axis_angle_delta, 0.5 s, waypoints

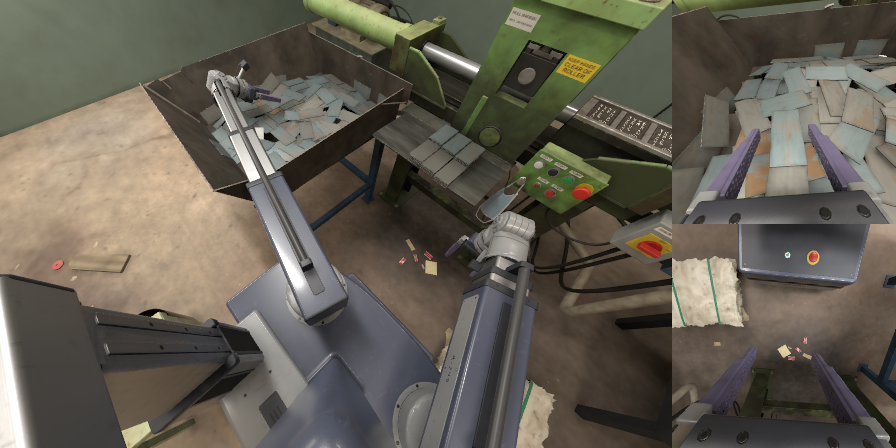R 458 -39 613, 0 0 -100, 0 100 0, 80. L 439 943 720, 84 4 -55, 5 -100 0, 70. Camera 4 51 1295, 33 36 -87, 74 -67 0

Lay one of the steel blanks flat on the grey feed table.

right position: 0.1 0.0 0.1
left position: 2.0 -0.1 -2.4; rotation: 0.28 0.96 -0.01 7.5
